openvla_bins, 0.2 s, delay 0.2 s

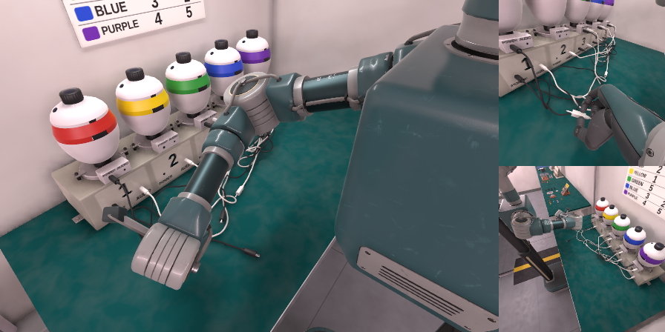R -162 168 583, -40 59 70, 37 -59 71, 0, tips 18 34 107, 20 55 107, 6 44 63, -10 42 57, -22 41 51. Base. Camera 538, -3 -78 -62

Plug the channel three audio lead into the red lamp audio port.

111 98 140 106 143 148 0 128 129 128 128 128 128 128 128 128 128 128 128 128 128 128 128 128 128
